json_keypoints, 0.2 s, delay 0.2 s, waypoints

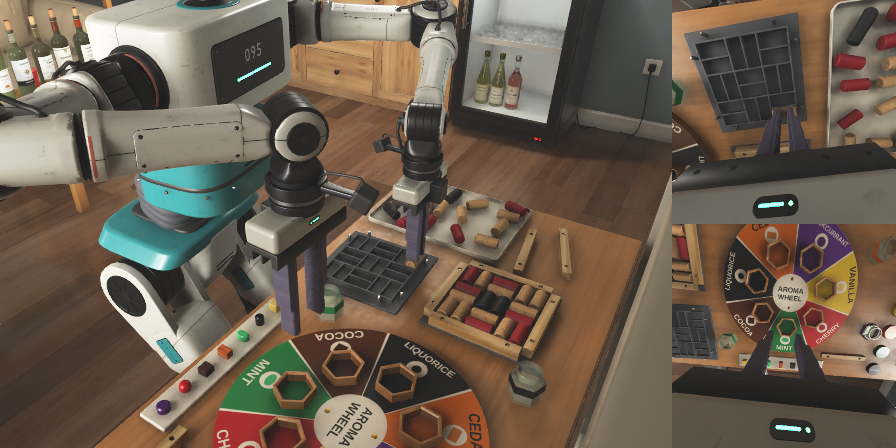R 399 -300 168, 0 0 -100, -17 -99 0, 40. L 429 65 38, 1 0 -100, 9 100 0, 12. Base. Camera 688 -774 668, -38 75 -55, 89 45 -1
{"right": {"points": [398.6, -299.6, 288.1, 403.8, -270.7, 168.0, 393.8, -329.4, 168.2]}, "left": {"points": [428.3, 64.2, 158.4, 430.4, 80.7, 38.5, 427.6, 48.6, 38.4]}, "base": [0.0, 0.0, 0.000]}

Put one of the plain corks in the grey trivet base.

{"right": {"points": [400.5, -299.1, 287.7, 405.5, -270.2, 167.6, 395.4, -328.9, 167.8]}, "left": {"points": [429.1, 64.9, 144.6, 430.4, 80.7, 24.6, 427.4, 48.7, 24.6]}, "base": [0.1, -0.1, -0.001]}
